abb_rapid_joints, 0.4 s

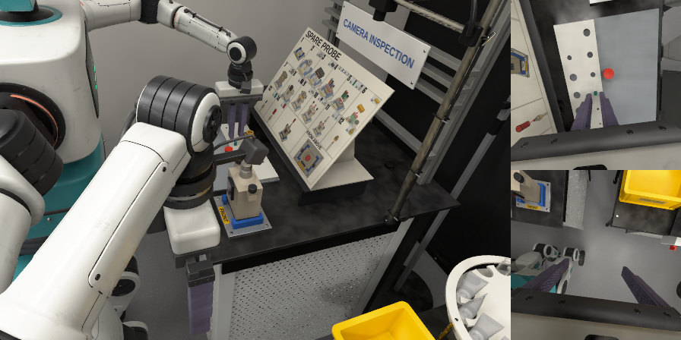R joints 108 97 -80 143 -68 108 -131, 230 -349 224, 0 0 -100, 0 -100 0, 128. L joints 87 41 -99 91 88 -80 -40, 500 218 54, 0 0 -100, -100 1 0, 19. Torso joints 358. Base. Camera 179 -633 653, 33 70 -63, 93 -35 9
T_ROB_R: MoveAbsJ [108.4,97.0,-79.9,142.7,-67.9,108.5,-130.8], vmax, fine, tool0;
T_ROB_R: g_MoveTo 128.0;
T_ROB_L: MoveAbsJ [87.3,41.4,-98.7,91.0,87.9,-79.6,-40.4], vmax, fine, tool0;
T_ROB_L: g_MoveTo 18.6;
Set_torso [358.0];
Set_base [0.0,0.0,0.0];

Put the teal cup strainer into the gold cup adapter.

T_ROB_L: MoveAbsJ [87.0,41.3,-98.8,91.2,87.4,-79.3,-39.9], vmax, fine, tool0;
Set_base [-0.1,0.0,0.0];
